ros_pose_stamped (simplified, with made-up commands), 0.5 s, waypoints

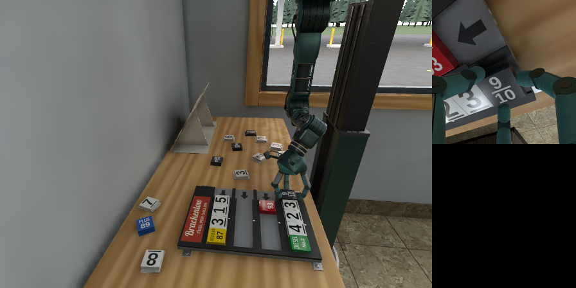R 137 301 36, 0 8 -100, -86 -52 -4, 52, tips 0 -36 153, 22 13 150, -35 20 153. Base. Camera 300 976 573, 12 -88 -47, -99 -13 -1
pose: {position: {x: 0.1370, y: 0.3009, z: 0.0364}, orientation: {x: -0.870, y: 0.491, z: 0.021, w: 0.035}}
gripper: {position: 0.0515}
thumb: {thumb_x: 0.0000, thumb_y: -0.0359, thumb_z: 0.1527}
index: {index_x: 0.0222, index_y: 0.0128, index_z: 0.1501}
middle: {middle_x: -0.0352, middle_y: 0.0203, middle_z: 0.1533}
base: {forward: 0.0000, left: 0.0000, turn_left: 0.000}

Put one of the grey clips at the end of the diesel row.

pose: {position: {x: 0.1333, y: 0.3006, z: 0.0330}, orientation: {x: -0.871, y: 0.490, z: 0.021, w: 0.032}}
gripper: {position: 0.0318}
thumb: {thumb_x: 0.0000, thumb_y: -0.0235, thumb_z: 0.1493}
index: {index_x: 0.0150, index_y: 0.0084, index_z: 0.1474}
middle: {middle_x: -0.0201, middle_y: 0.0114, middle_z: 0.1488}
